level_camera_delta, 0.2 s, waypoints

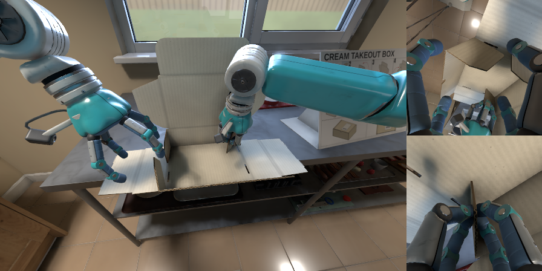R 86 271 317, 3 97 24, -21 -23 95, 1, tips 0 -7 122, 7 0 122, 0 7 122, -8 0 123. L -128 198 190, 38 92 -4, -87 37 31, 96, tips 0 55 123, 54 0 124, 0 -54 124, -55 0 124. Base. Head -7 39. Camera 324, 0 63 78, 100 0 0

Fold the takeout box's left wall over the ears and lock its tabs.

R500508499498499501499t500514490i478500484m499477483r525501482 L450520490494482478480t500493500i491500500m500511500r508500500 B500500499 E498499
